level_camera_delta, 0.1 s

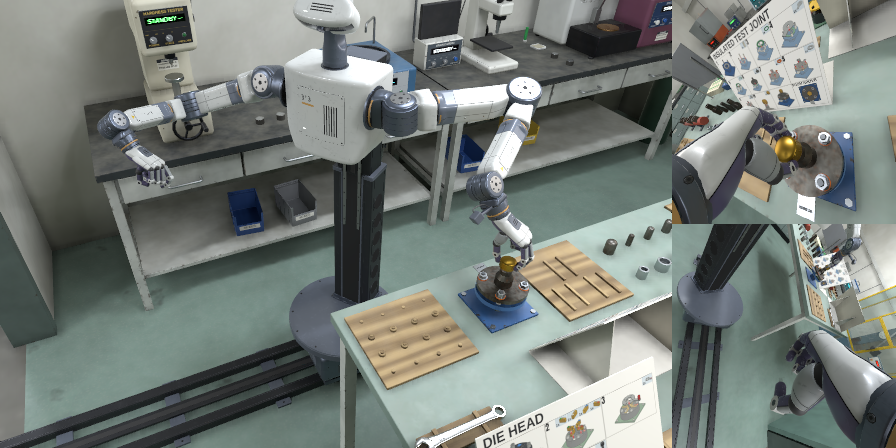R -569 913 1362, -5 97 -25, 98 0 -18, 22, tips 16 21 107, 17 72 108, 7 44 74, -10 40 66, -22 39 60. L 452 941 1045, 0 100 0, -85 0 52, 35, tips 15 -21 124, 24 -71 125, 6 -71 125, -10 -40 65, -21 -39 59. Base. Camera 1906, 0 61 79, 100 1 0

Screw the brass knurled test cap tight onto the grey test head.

R500500501500500500501t500500501i500501500m500500500r500500500l500500500 L500500500500518500484t505456482i497523493m499522491r500500497l501500498 B500500500
